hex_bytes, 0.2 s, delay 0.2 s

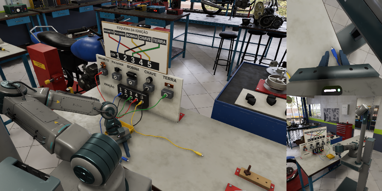R -96 699 593, 26 90 -34, -79 0 -61, 34. Base. Camera 714, -1 54 84, 100 1 0

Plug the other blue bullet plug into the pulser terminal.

800800800800800800FFF800800800
